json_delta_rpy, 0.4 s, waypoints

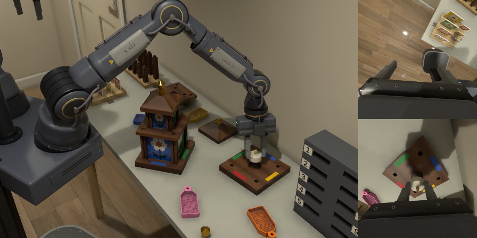R 403 -601 71, -15 -14 -98, 67 -74 0, 36. L 401 382 334, 0 0 -100, 0 -100 0, 110. Base. Camera -543 -1024 885, 66 50 -56, 58 -81 -4

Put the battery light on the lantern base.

{"right": {"position": {"x": -0.2, "y": -0.9, "z": -18.6}, "rotation": {"roll": 0.2, "pitch": -0.1, "yaw": 0.0}, "grip": 0.29}, "left": {"position": {"x": -0.4, "y": -0.4, "z": 0.3}, "rotation": {"roll": -0.1, "pitch": 0.1, "yaw": 0.0}}, "base": {"forward": -0.4, "left": 0.5, "turn_left": 0.0}}
